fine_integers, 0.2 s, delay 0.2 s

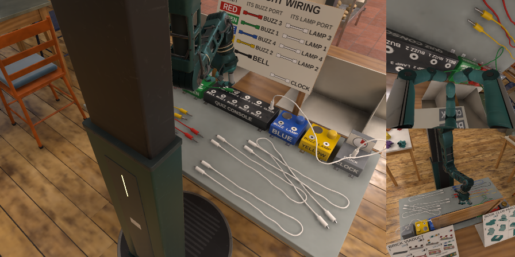R 377 74 130, 11 31 -94, 6 95 31, 16, tips 0 -18 136, 13 7 136, -13 8 136. Base. Camera -417 -411 781, 57 43 -70, 60 -80 1
37728,7411,12988,1138,29984,4797,1559,0,-1787,13606,1287,743,13583,-1347,778,13600,0,0,0

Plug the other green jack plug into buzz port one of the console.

39284,7957,11569,-995,30456,764,2622,0,-2110,13653,1910,1110,13658,-1832,1100,13628,20,0,-2
